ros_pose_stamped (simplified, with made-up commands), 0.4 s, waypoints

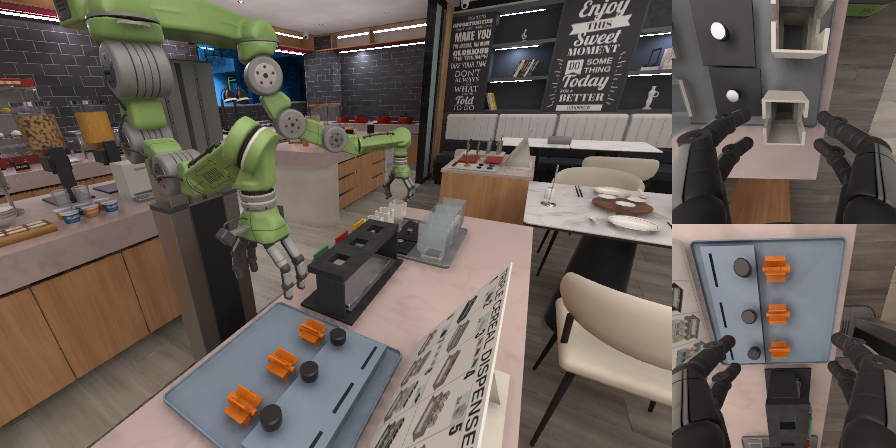R 480 -257 234, 0 0 -100, -100 0 0, 107, tips 19 -62 146, 18 61 147, -18 61 147, -18 -62 147. L 407 630 132, 0 0 -100, -100 0 0, 73, tips 18 44 147, 18 -45 147, -18 -45 147, -18 45 147. Base. Camera 863 -608 559, -50 77 -39, 85 53 -3
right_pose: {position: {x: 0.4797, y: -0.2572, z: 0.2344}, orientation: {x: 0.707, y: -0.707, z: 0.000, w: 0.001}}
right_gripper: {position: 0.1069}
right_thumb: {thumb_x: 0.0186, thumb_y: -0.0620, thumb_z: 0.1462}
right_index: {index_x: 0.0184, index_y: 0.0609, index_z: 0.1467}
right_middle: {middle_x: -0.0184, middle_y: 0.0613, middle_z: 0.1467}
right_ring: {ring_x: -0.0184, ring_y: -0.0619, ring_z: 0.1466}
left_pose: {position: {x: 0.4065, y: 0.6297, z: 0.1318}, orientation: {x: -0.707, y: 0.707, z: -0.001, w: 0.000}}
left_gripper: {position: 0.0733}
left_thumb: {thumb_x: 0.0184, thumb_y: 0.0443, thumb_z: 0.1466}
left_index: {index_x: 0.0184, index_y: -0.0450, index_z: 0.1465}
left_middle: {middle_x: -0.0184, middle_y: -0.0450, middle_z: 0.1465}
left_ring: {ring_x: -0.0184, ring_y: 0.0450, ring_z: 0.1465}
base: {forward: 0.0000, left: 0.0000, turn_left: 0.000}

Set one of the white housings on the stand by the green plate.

right_pose: {position: {x: 0.4798, y: -0.2569, z: 0.2344}, orientation: {x: 0.707, y: -0.707, z: 0.000, w: 0.002}}
right_gripper: {position: 0.1067}
right_thumb: {thumb_x: 0.0186, thumb_y: -0.0610, thumb_z: 0.1462}
right_index: {index_x: 0.0184, index_y: 0.0613, index_z: 0.1467}
right_middle: {middle_x: -0.0184, middle_y: 0.0611, middle_z: 0.1465}
right_ring: {ring_x: -0.0184, ring_y: -0.0615, ring_z: 0.1467}
left_pose: {position: {x: 0.4049, y: 0.6312, z: 0.0975}, orientation: {x: -0.704, y: 0.710, z: 0.002, w: 0.002}}
left_gripper: {position: 0.0530}
left_thumb: {thumb_x: 0.0184, thumb_y: 0.0344, thumb_z: 0.1465}
left_index: {index_x: 0.0184, index_y: -0.0328, index_z: 0.1465}
left_middle: {middle_x: -0.0184, middle_y: -0.0329, middle_z: 0.1465}
left_ring: {ring_x: -0.0184, ring_y: 0.0328, ring_z: 0.1465}
base: {forward: 0.0000, left: -0.0001, turn_left: 0.000}
